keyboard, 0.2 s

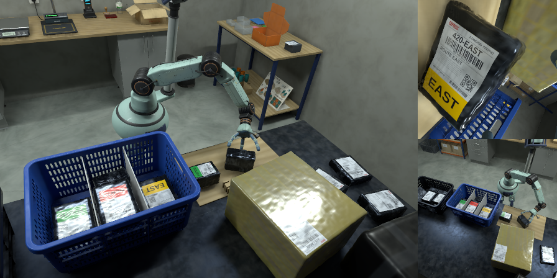R 258 995 1141, -11 46 -88, -6 -89 -46, 142, tips 0 -108 129, 76 44 143, -76 44 143. Base. Camera 1104, 5 63 77, 100 -8 0

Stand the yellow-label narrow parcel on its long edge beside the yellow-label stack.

> a3 r13 s9 i8 l1 thumb 0 6 6
